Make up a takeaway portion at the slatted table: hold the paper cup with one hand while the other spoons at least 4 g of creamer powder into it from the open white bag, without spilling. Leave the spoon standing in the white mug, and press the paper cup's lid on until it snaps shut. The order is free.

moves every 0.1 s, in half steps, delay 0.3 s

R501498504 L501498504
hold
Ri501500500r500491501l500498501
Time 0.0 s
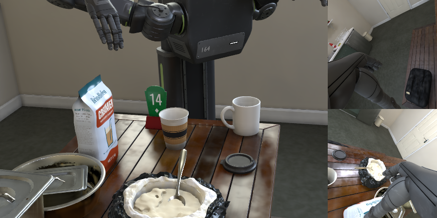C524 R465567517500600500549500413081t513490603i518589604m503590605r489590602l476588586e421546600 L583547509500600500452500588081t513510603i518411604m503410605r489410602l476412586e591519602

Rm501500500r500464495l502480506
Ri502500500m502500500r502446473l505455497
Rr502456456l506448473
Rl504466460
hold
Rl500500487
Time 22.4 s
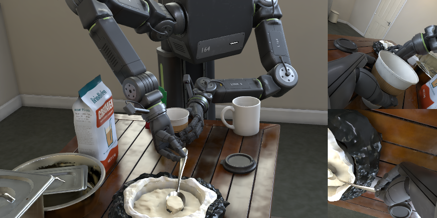C524 R505631481568529433481596522000t513533603i520541605m505542605r492536547l481535542e449543548 L501635526419529449447500585063t513498605i517422605m503423606r489425602l477425592e591631600

hold
hold
hold
hold
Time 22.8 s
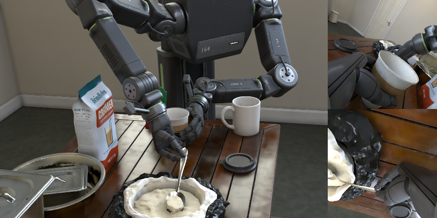C524 R505631481568529433481596522000t513533603i520541605m505542605r492536547l481535542e449543548 L501635526419529449447500585063t513498605i517422605m503423606r489425602l477425592e591631600

hold
hold
hold
hold
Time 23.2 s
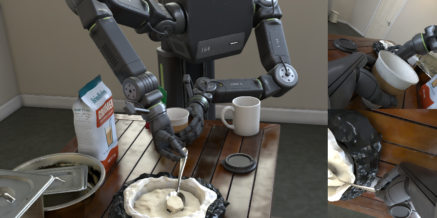C524 R505631481568529433481596522000t513533603i520541605m505542605r492536547l481535542e449543548 L501635526419529449447500585063t513498605i517422605m503423606r489425602l477425592e591631600

hold
hold
hold
hold
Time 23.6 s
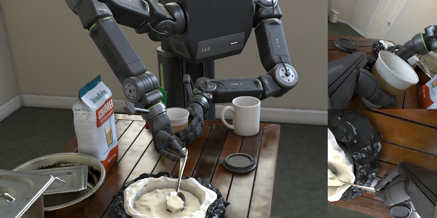C524 R505631481568529433481596522000t513533603i520541605m505542605r492536547l481535542e449543548 L501635526419529449447500585063t513498605i517422605m503423606r489425602l477425592e591631600

hold
hold
hold
hold
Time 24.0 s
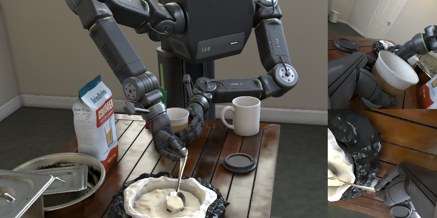C524 R505631481568529433481596522000t513533603i520541605m505542605r492536547l481535542e449543548 L501635526419529449447500585063t513498605i517422605m503423606r489425602l477425592e591631600

hold
hold
hold
Lt499491500i501507501m499500499
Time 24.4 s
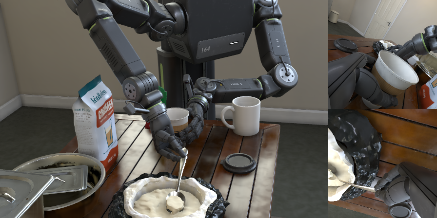C524 R505631481568529433481596522000t513533603i520541605m505542605r492536547l481535542e449543548 L501635526419529449447500585063t513498605i517422605m503423606r489425602l477425592e591631600

hold
hold
Lt500491500m501501500
hold
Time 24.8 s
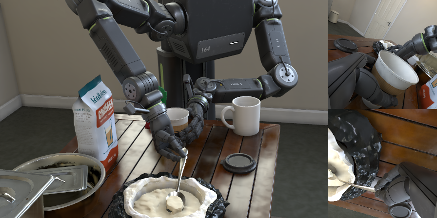C524 R505631481568529433481596522000t513533603i520541605m505542605r492536547l481535542e449543548 L501635526419529449447500585063t512498605i518422605m503423605r489425602l477425592e591631600

hold
hold
hold
hold
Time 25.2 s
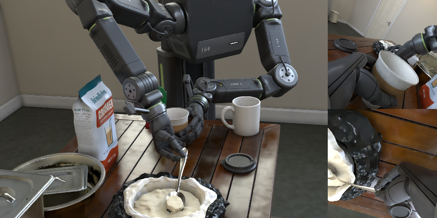C524 R505631481568529433481596522000t513533603i520541605m505542605r492536547l481535542e449543548 L501635526419529449447500585063t512498605i518423606m503423605r490425602l477425592e591631600

hold
hold
hold
Lt501491500
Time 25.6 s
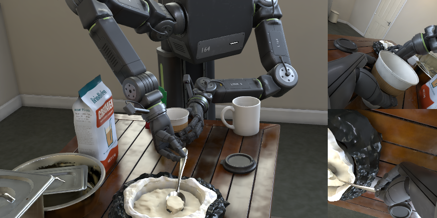C524 R505631481568529433481596522000t513533603i520541605m505542605r492536547l481535542e449543548 L501635526419529449447500585063t512498605i518423606m504423605r490425602l477425592e591631600

hold
hold
hold
hold
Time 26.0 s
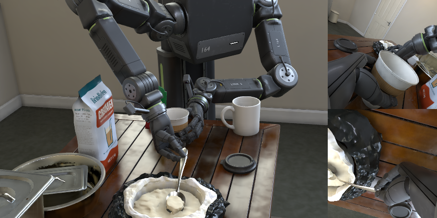C524 R505631481568529433481596522000t513533603i520541605m505542605r492536547l481535542e449543548 L501635526419529449447500585063t513498604i518423606m504423605r490425602l477425592e591631600

hold
hold
Lt502491501i499506501m499501500
hold
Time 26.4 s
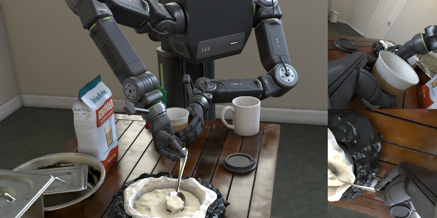C524 R505631481568529433481596522000t513533603i520541605m505542605r492536547l481535542e449543548 L501635526419529449447500585063t513498604i518423606m504423605r490425602l477425592e591631600

hold
hold
hold
hold
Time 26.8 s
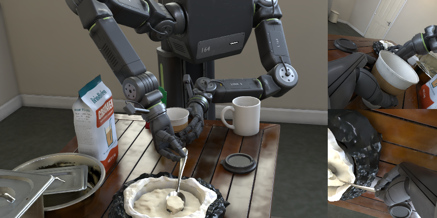C524 R505631481568529433481596522000t513533603i520541605m505542605r492536547l481535542e449543548 L501635526419529449447500585063t514498605i518422606m503423605r489426602l477425592e591631600

Lt499491500i500507500
hold
hold
hold
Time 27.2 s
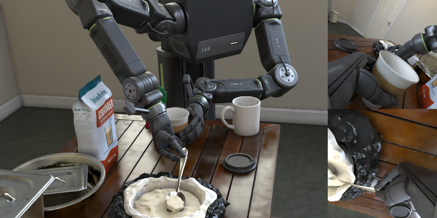C524 R505631481568529433481596522000t513533603i520541605m505542605r492536547l481535542e449543548 L501635526419529449447500585063t514498605i517422606m503423605r489426602l477425592e591631600

hold
hold
Rt506529484i493481489m499487492
hold
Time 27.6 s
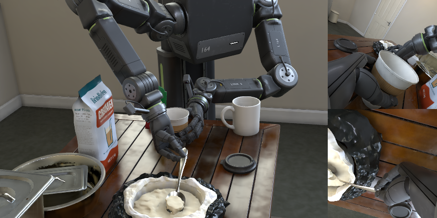C524 R505631481568529433481596522000t513533603i520541605m505542605r492536547l481535542e449543548 L501635526419529449447500585063t513498605i518423605m503423605r489426602l477425592e591631600

R502496501501502498500 L501496504
R506496501501504498500m500489494 L501494504
R510492498504508493500 L500486502
R516490496508514490500 L502476501
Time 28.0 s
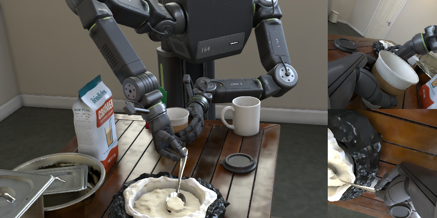C524 R505631481568529433481596522000t513533603i520541605m504542605r492536547l481535542e448543548 L501635526419529449447500585063t513498605i518423605m503423605r489426602l477425592e591631600

R521486493511520485500 L504460499
R524484490514524482500 L508446498
R527484485516526480500 L514436490500502500500e515472476
R527482483516526480500 L523434484500504500500e524464472
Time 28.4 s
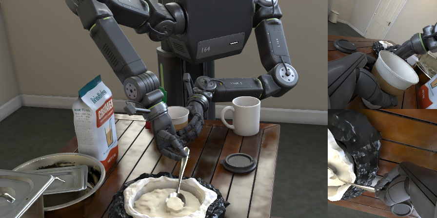C524 R506630480566529431486596526000t513533603i520541605m504542605r492536547l481535542e449543548 L501633526419529449447500585063t513498605i518423605m503423605r489426602l477425592e591630600

R522484480512524483500 L536436471500506500500e538454468
R516490482509522486500 L548444460498508500500e553438463
R510496481504516489500 L559452447498510500500e561432463
R501504479499512494500 L568464439498510499500e562432469
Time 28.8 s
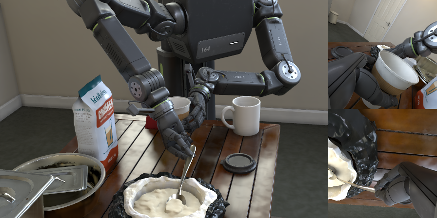C524 R510628477559528425499594534000t513533603i520541605m504542605r492536547l481535542e450544546 L504624524418529450448500585063t513498605i518423605m503423605r489426602l477425592e594625596

R493512481491508498500 L570474430500512500500e555444479
R490516482486504503500 L569486426500514500500t499491500m501501500e546456487
R489520490479502507500t505529484m500488492 L568496422500514500500
R493522497474500510500 L567504420500516500500
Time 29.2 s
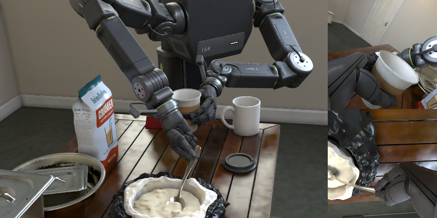C524 R511628474554527420508593536000t513533603i520541605m504542605r492536547l481535542e453544544 L512617516416529454452500588063t513498605i518423605m503423605r489426602l477425592e604616591

R499522504468500514500e632458467 L565508421500516500500
R502520510464500515500e626476468 L564512421500516500500
R501516514463500517500e594494474 L554512424500514500500
R500510516463500517500e559508480 L544512426500512498500
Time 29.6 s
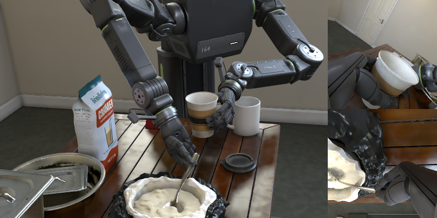C524 R509631472552520417505596526000t513533603i520541605m504542605r492536547l481535542e466539540 L522617504413529461459500591063t512498604i518423605m503423605r489426602l477425592e609609589

R499502521466498514500e532508486 L533510431500510498500
R499492523472496513500e513504495 L526510434500508498500
R500486525480496509500 L520508444498506500500
R501482522487496505500e491496504 L514506456498506500500
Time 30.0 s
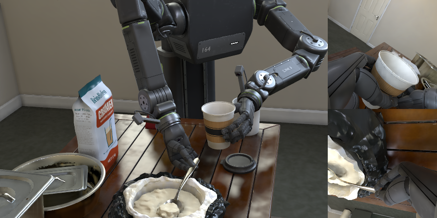C524 R510633473552508415497600508000t513533603i520541605m504542605r492536547l481535542e478538537 L529619492410529468467500594063t512498604i518423605m503423605r489426602l477425592e608600585

R500484516493498504500t504529484i493480488m500489493e487496505 L510502471
hold
Lt501491501
R501496504498500500500
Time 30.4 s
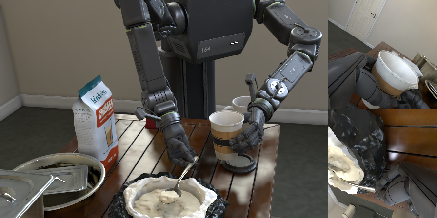C524 R510631477553501415492600497000t513533603i520541605m504542604r492536547l481535542e477537538 L532621483408529472471500596063t512498604i518423605m503423605r489426602l477425592e601594581

L501498504
hold
hold
hold
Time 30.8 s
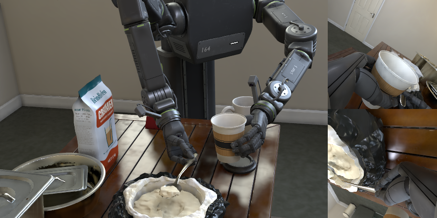C524 R510631477553501415492600496000t513533603i520541605m505542604r492536547l481535542e477537538 L533621482408529472471500596063t513498605i518423605m503423605r489426602l477425592e600593581

hold
hold
hold
hold
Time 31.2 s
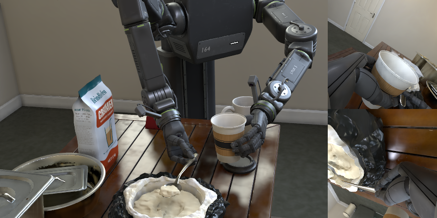C524 R510631477553501415492600496000t513533603i520541605m505542605r492536547l481535542e477537538 L533621482408529472471500596063t513498605i518423605m503423605r489426602l477425592e600593581

hold
hold
hold
hold
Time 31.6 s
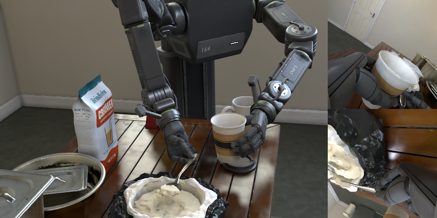C524 R510631477553501415492600496000t513533603i520541605m505542605r492536547l481535542e477537538 L533621482408529472471500596063t513498605i518423605m503423605r489426602l477425592e600593581

hold
hold
hold
hold
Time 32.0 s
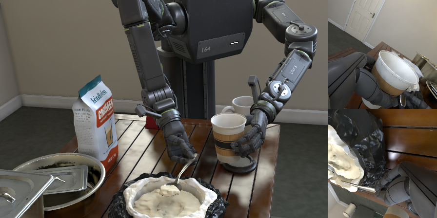C524 R510631477553501415492600496000t513533603i520541605m505542605r492536547l481535542e477537538 L533621482408529472471500596063t513498605i518423605m503423605r489426602l477425592e600593581

hold
Lt502491500m499500500r501502500
hold
hold
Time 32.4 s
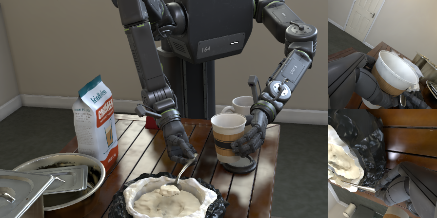C524 R510631477553501415492600496000t513533603i520541605m505542605r492536547l481535542e477537538 L533621482408529472471500596063t513498605i518423605m503423605r489426602l477425592e600593581

hold
hold
Lt499491501m501501500
hold
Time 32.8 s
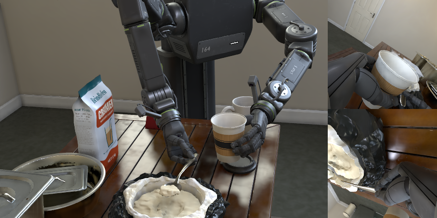C524 R510631477553501415492600496000t513533603i520541605m505542605r492536547l481535542e477537538 L533621482408529472471500596063t514498605i518423605m502423605r490426602l477425592e600593581

hold
hold
hold
hold
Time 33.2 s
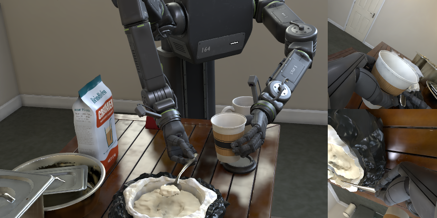C524 R510631477553501415492600496000t513533603i520541605m505542605r492536547l481535542e477537538 L533621482408529472471500596063t513498605i518423605m503423605r490426602l477425592e600593581

hold
hold
hold
hold
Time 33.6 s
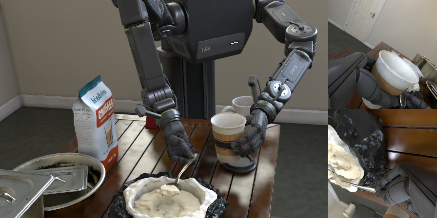C524 R510631477553501415492600496000t513533603i520541605m505542605r492536547l481535542e477537538 L533621482408529472471500596063t513498605i518423605m503423605r490426602l477425592e600593581

Ri493479487
hold
hold
hold
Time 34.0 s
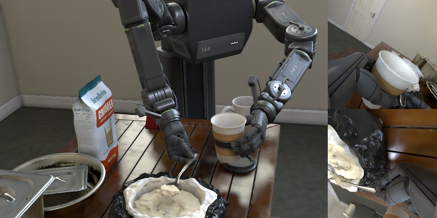C524 R510631477553501415492600496000t513533603i520541605m505542605r492536547l481535542e477537538 L533621482408529472471500596063t513498605i518423605m503423605r490426602l477425592e600593581

hold
hold
hold
hold
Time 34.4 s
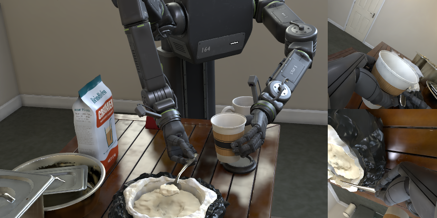C524 R510631477553501415492600496000t513533603i520541605m505542605r492536547l481535542e477537538 L533621482408529472471500596063t513498605i518423605m503423605r490426602l477425592e600593581

hold
hold
hold
hold
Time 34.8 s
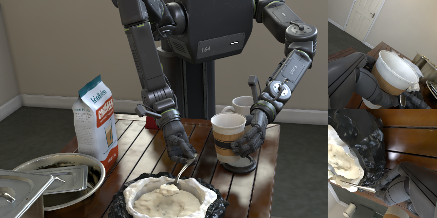C524 R510631477553501415492600496000t513533603i520541605m505542605r492536547l481535542e477537538 L533621482408529472471500596063t513498605i518423605m503423605r490426602l477425592e600593581

hold
hold
hold
hold
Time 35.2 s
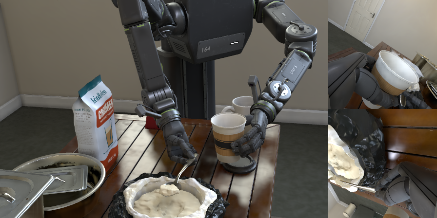C524 R510631477553501415492600496000t513533603i520541605m505542605r492536547l481535542e477537538 L533621482408529472471500596063t513498605i518423605m503423605r490426602l477425592e600593581

hold
hold
hold
hold
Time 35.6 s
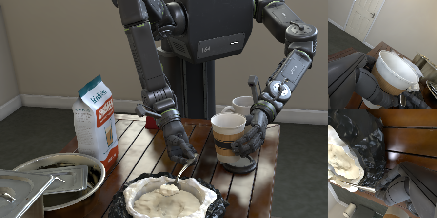C524 R510631477553501415492600496000t513533603i520541605m505542605r492536547l481535542e477537538 L533621482408529472471500596063t513498605i518423605m503423605r490426602l477425592e600593581

hold
hold
hold
hold
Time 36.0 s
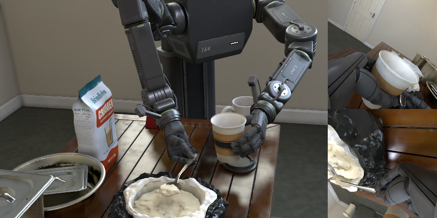C524 R510631477553501415492600496000t513533603i520541605m505542605r492536547l481535542e477537538 L533621482408529472471500596063t513498605i518423605m503423605r490426602l477425592e600593581

R502490508500496500500
R502482516500492500500e472492513
R501466531500486500500e440486526
R502450543498482500500e414480543
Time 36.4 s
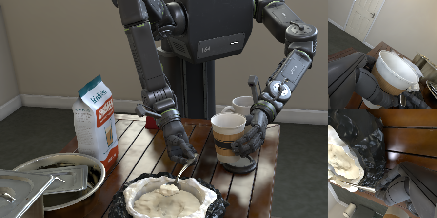C524 R510631477554501416492600496000t513533603i520541605m505542605r492536547l481535542e477537538 L533621482408529472471500596063t513498605i518423605m503423605r490426602l477425592e600593581

R503434557498474500500e392476563 Li501506501r499501500
R505420565496470499500e389474578
R508414570496464499500
R509412572498462499500
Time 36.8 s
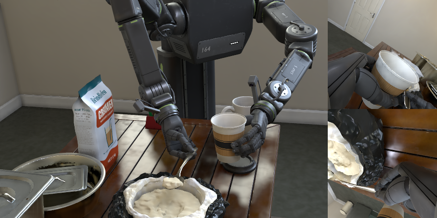C524 R510626481559501419492600495000t513533603i520541605m505542605r492536547l481535542e466534544 L533621482408529472471500596063t513498605i518423605m503423605r490426602l477425592e600593581

R509420574498460500500
R506430577498458500500
R506448577498454500500
R504466577498452500500
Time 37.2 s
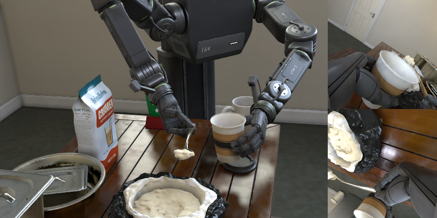C524 R511613492572500431493600493000t513533603i520541605m505542604r492536547l481535542e450529558 L533621482408529472471501596063t513498605i519422606m503423605r489425602l477425592e601593581

R508484576500450500500
R516494574502448500500
R525498570506452499500
R531494562512460497500
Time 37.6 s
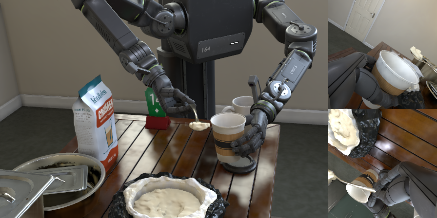C524 R511605505588500452495599491000t513533603i520541605m505542604r492536547l481535542e430541573 L533621482408529472471501596063t513498605i519422606m503423605r489425602l477425592e600593581

R532488550519478495500
R534480539527494494500t504529485i493479487m499490494
R537472528533512490500
R540466519537522489500
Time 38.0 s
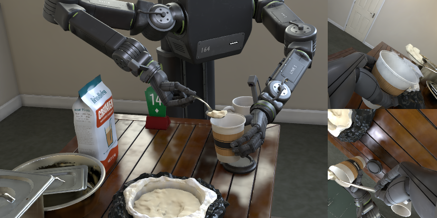C524 R515605515595501470497600494000t513533603i520541605m505542604r492536547l481535542e422555577 L533621482408529472471500596063t513498605i519422606m503423605r489425602l477425592e601593581

R544462512538528489500 Lt500491500i499507500r501502500
R543458508540532488500e521474475
R544458502540532488500
R543456498540534488500
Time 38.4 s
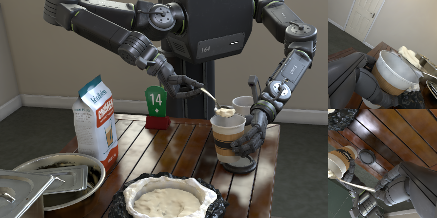C524 R520601518594502466502599511000t512532604i520540605m507542604r492536547l481535542e424553575 L533621482408529472471500596063t513498605i519422606m503423605r489425602l477425592e600593581

R542456494540532488500
R541456490540534488500t505530484m497489494
R538456487540532488500
R537454481540532488500
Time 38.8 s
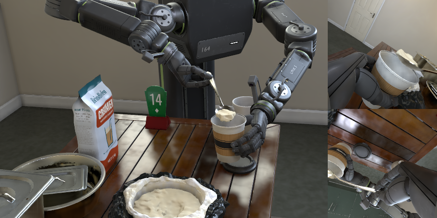C524 R527594518586507449513593533000t512532604i520540605m507542604r492536547l481535542e428547571 L533621482408529472471500596063t513498605i518423605m503423605r490425602l477425592e600593581

R534454478540532486500
R533456476540534486500
R530456472540534486500
R529458468540534488500
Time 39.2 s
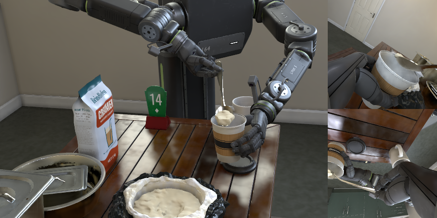C524 R532589515577514438523585548000t512532604i520540605m505542605r492536547l481535542e433540568 L533621482408529472471500596063t513498605i518423605m503423605r490425602l477425592e600593581

R527460465540532488500
R524462461540532488500
R521464458540532488500
R518464455538532489500
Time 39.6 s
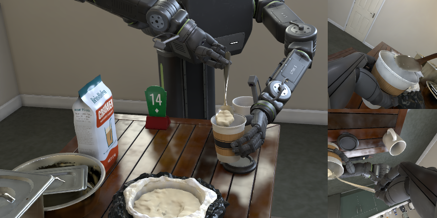C524 R536582510566524429538571559000t512532604i520540605m505542605r492536547l481535542e440534565 L533621482408529472471500596063t513498605i518423605m503423605r490425602l477425592e600593581

R513468452538534489500
R511470450538534489500
R508474449540534488500t505530483i494481488
R508476449538532487500
